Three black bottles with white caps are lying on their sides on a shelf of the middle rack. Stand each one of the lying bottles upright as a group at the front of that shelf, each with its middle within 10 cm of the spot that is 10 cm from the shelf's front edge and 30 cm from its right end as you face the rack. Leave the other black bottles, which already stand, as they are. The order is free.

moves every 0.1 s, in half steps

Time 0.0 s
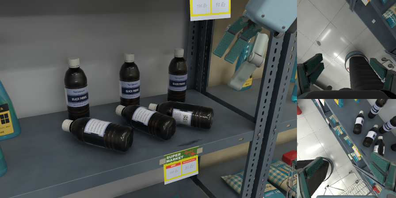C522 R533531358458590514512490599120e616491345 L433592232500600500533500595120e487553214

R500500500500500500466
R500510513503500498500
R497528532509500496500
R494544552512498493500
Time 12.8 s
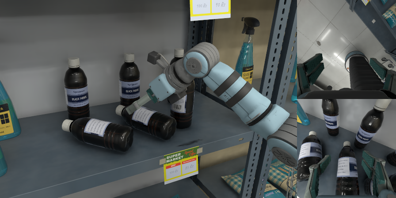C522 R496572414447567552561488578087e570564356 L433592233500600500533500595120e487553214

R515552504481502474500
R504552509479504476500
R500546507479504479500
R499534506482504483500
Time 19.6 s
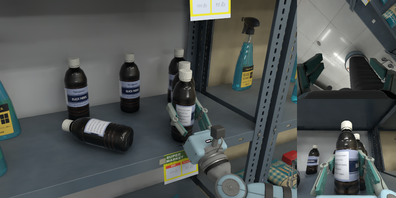C522 R521570404462453580590500543062e598591336 L433592233500600500533500595120e487553214

hold
hold
hold
hold
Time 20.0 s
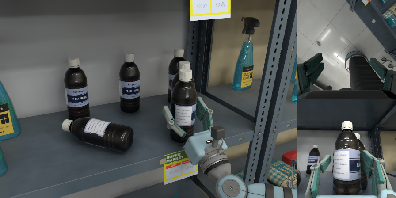C522 R521571404462453580590500543084e598591336 L433592233500600500533500595120e487553214

R502498496
R510492477504492499500
R519486456510484497503
R520484434514478495500
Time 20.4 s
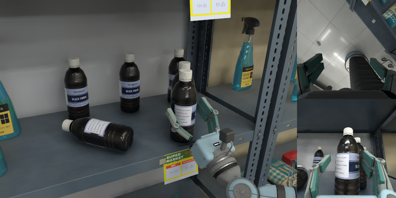C522 R524569398455451575587497550087e604589336 L432592233500600500533500595120e487553214

R516484422516472495500
R504486419516466495500
R489492426515462494500
R471500439510462493500
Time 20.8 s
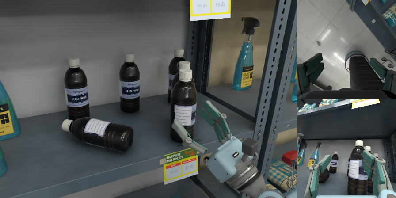C522 R524567382437447556572487568087e616583338 L433592232500600500533500595120e487553214

R459504453506462491500
R447508467500462487500
R437512480496462485500
R431510495492464483500
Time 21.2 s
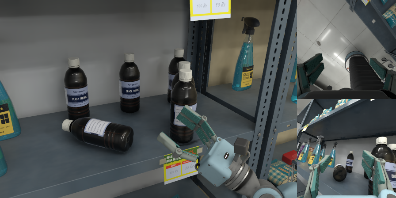C522 R512569376420453538550483585087e615581340 L433592233500600500533500595120e487553214

R431510505489468478500
R431508515487472472500
R433506524484476469500
R437502526483482468500
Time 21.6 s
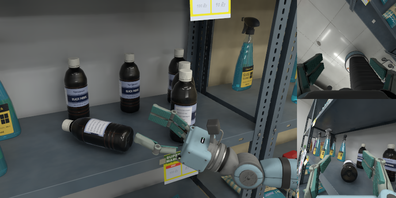C522 R497570379407472525530485594087e608578346 L433592233500600500533500595120e487553214

R442500526482486466500
R448498527479492463500
R453498528481496462500
R458498524484500462500
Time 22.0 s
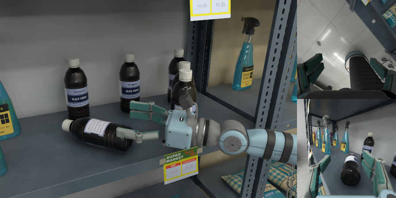C522 R487569384402499522522490597087e601573352 L433592233500600500533500595120e487553214

R464498525484502462500
R468498527482506463500
R470496523482508463500
R474494519485510464500
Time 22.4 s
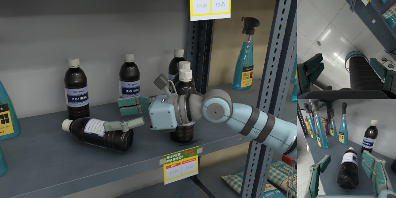C522 R480569389407527524524496597087e588572354 L433592233500600500533500595120e487553214

R478492517485512464500
R479490516483512465500
R481488514483514468500
R484488512485514471500
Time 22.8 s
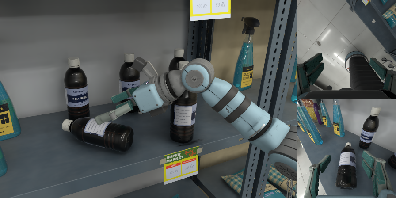C522 R475567392418551527532501595087e570569353 L433592233500600500533500595120e487553214

R486490508488512474500
R492494503492508483500
hold
hold
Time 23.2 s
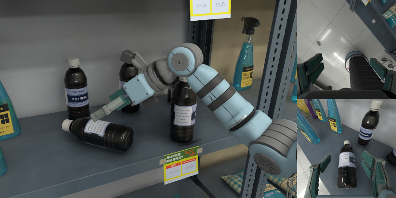C522 R474566393425560528536502593087e559565351 L432592233500600500533500595120e487553214

hold
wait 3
R500500500
hold
hold
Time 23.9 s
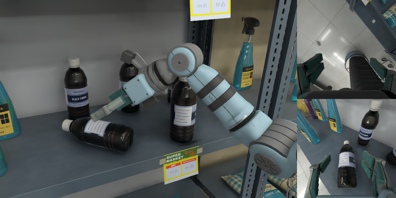C522 R474566393425560528536502593087e559565351 L433592233500600500533500595120e487553214

R498518501497500490500
R497536502493500478500
R495548504490500470500
R495552504489502468500
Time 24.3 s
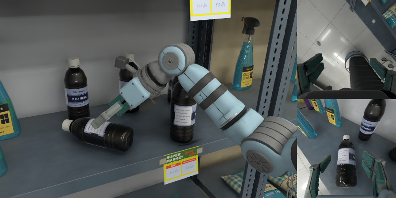C522 R473572394433570525536501593087e553563349 L433592233500600500533500595120e487553214

R495554504487500467500
R494550502487500470500
R496538501490500477500
R496526498495500484500
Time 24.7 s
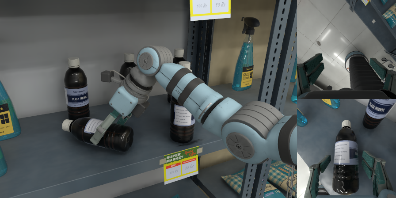C522 R472583395449584517536502593087e543554346 L432592233500600500533500595120e487553214

R497518500496500488500
R498512501497500492500
hold
R500500500
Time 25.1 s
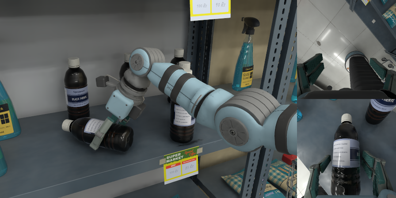C522 R471586395454588515535503593087e540548345 L433592233500600500533500595120e487553214

hold
R500500500500502500460
R500500500500502500460
R499500498500500500460
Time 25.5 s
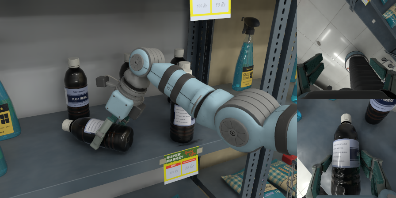C522 R471586395454588515536503593072e540548345 L433592233500600500533500595120e487553214

R499500498500500500464
R500500500
hold
hold
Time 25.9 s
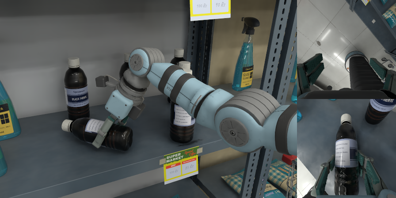C522 R471586394454588515536503593054e540548345 L433592232500600500533500595120e487553214

hold
R498490501502496506500
R498480501504494515500
R498464501507494522500
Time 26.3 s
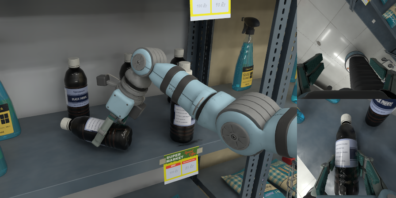C522 R471584395450585515534503594054e542551346 L432592233500600500533500595120e487553214

R502456499508494527500
R500448497508492534500
R500448497511490537500
R500454497512492539500
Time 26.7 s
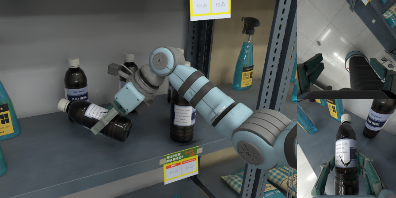C522 R471575395432571517528504596053e551560349 L432592233500600500533500595120e487553214

R500460497510494540500
R500464497510494540500
R503468498512494539500
R506474495512498539500
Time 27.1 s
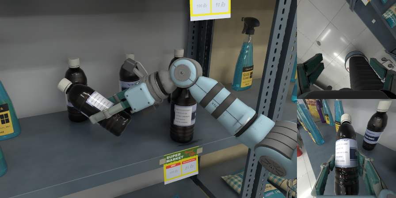C522 R470569394414548518523504597053e564567352 L432592233500600500533500595120e487553214

R510476493510500540500
R512478493510500540500
R514482495512502539500
R516484495512506536500
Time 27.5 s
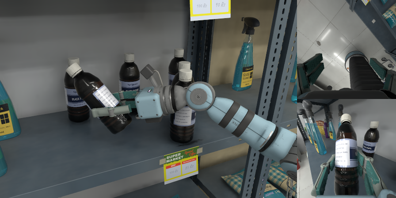C522 R473565393404519522523503597053e577573352 L433592233500600500533500595120e487553214

R518484497512508536500
R519484496514510535500
R521486494515514534500
R524488495515516534500
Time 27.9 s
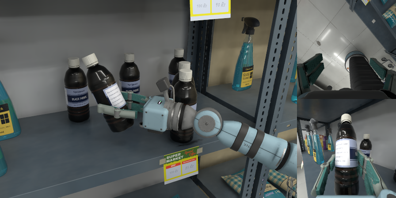C522 R477563393405492530530500595053e585578349 L432592233500600500533500595120e487553214

R528490494517518532500
R531490494517522530500
R532492493517524525500
R535494496515528524500
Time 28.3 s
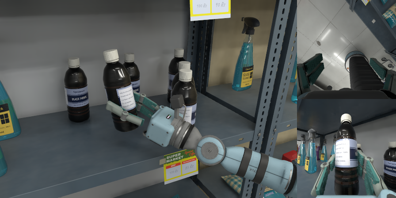C522 R482562392413470539542497591053e587585343 L432592233500600500533500595120e487553214

R536494495514530522500
R535496496513534518500
R534500499511536514500
R533508500506538511500
